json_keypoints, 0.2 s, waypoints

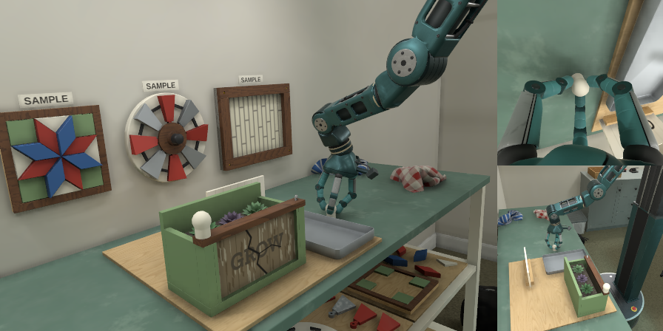R 497 -80 29, 15 23 -96, 52 81 28, 25, tips 0 -21 152, 18 10 153, -17 10 153. Base. Camera -13 751 361, 68 -70 -21, -72 -69 -7
{"arm": {"points": [479.1, -108.1, 144.4, 485.8, -98.1, 23.0, 508.9, -62.1, 35.4], "thumb": [0.0, -21.1, 152.2], "index": [17.9, 10.3, 152.7], "middle": [-17.2, 9.9, 152.6]}, "base": [0.0, 0.0, 0.000]}

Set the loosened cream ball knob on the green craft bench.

{"arm": {"points": [478.9, -108.0, 144.1, 485.4, -98.9, 22.4, 509.3, -61.3, 35.3], "thumb": [0.0, -23.1, 152.2], "index": [18.6, 10.2, 152.5], "middle": [-18.2, 10.9, 152.6]}, "base": [-0.2, 0.0, 0.000]}
